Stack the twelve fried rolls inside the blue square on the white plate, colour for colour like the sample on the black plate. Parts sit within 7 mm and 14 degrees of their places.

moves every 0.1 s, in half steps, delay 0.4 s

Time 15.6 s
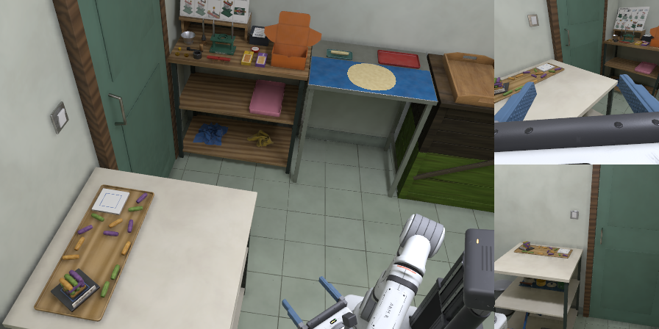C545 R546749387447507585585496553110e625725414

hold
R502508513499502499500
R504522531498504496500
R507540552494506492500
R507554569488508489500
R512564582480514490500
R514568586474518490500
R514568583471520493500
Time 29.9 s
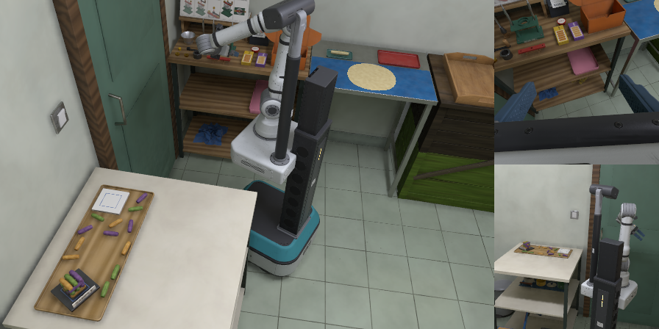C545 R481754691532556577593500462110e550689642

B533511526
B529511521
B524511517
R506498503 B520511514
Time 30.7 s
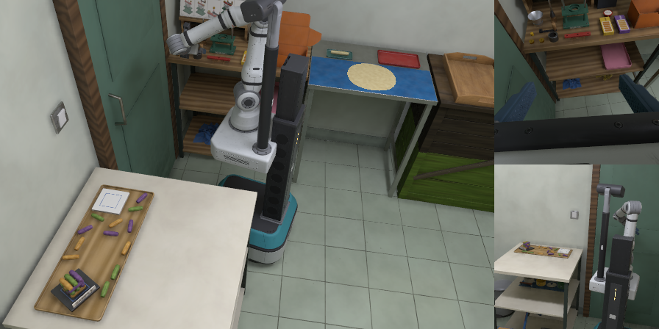C545 R445754690516556581598500480110e522689654

B500512499
B499512503
B499512509
B500512518
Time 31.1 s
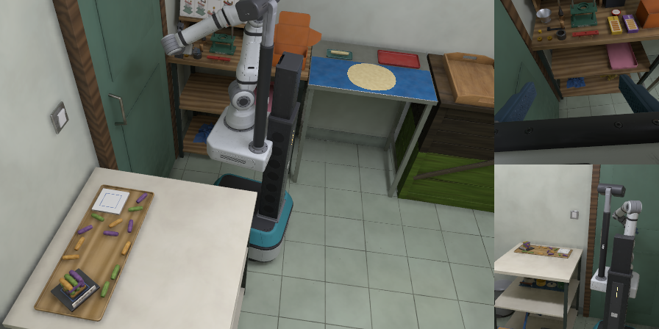C545 R440754690515556581598500482110e518689656

B501512530
R500500497 B502512539
B503512547
B505512553
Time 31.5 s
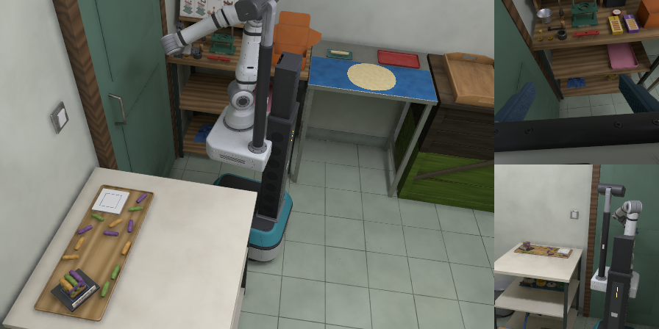C545 R440754690514556581599500483110e517689656

B506512560
B507512563
B507512570
B509513575
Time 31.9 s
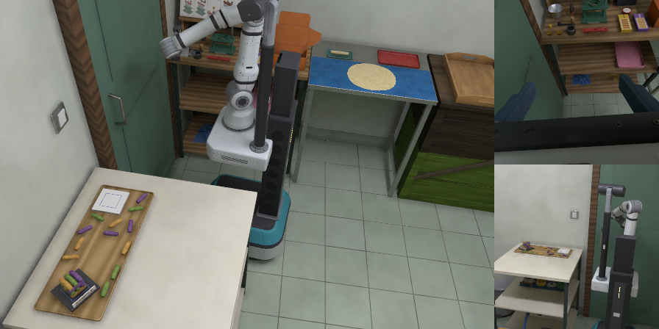C545 R434754681506556582600500493110e514689656

B509512581
R500500500 B509512586
B510513592
B511514595
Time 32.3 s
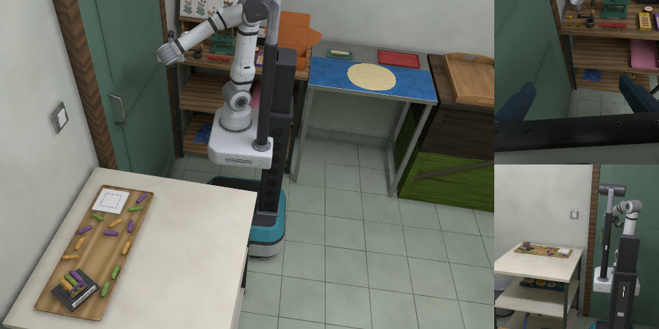C545 R426754668493556582600500509110e510689656

B511512597
B513513602
B516515602
B514511598
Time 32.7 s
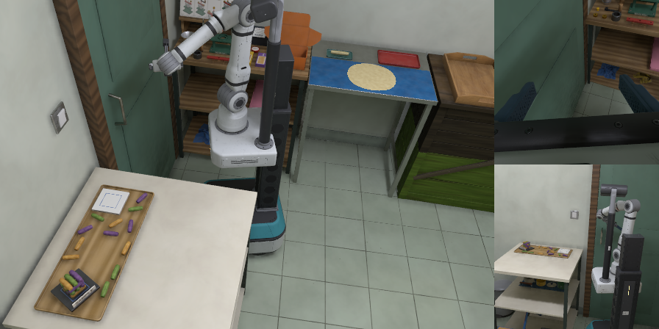C545 R420754648475556579595500530110e504689654

B513510600
B517515596
R496504480 B516512593
B513507591
